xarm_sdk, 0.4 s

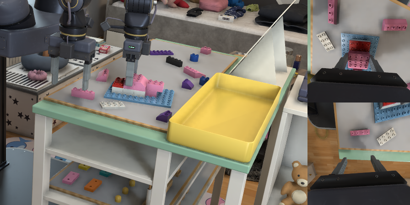R 392 -346 75, 0 0 -100, 99 14 0, 74. L 486 -158 58, 1 0 -100, -26 97 0, 63. Base. Camera 1007 -1461 545, -30 88 -37, 92 36 12
right.set_servo_cartesian([391.6, -346.2, 75.3, 179.9, -0.2, 97.9])
right.set_gripper_position(569)
left.set_servo_cartesian([485.6, -158.1, 57.7, -179.8, 0.4, -165.1])
left.set_gripper_position(484)
base.move(0.0, 0.0, 0.0)

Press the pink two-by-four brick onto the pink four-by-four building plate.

right.set_servo_cartesian([391.2, -346.0, 75.8, 179.9, -0.2, 97.9])
left.set_servo_cartesian([485.0, -158.7, 57.1, -180.3, 0.0, -165.1])
left.set_gripper_position(600)
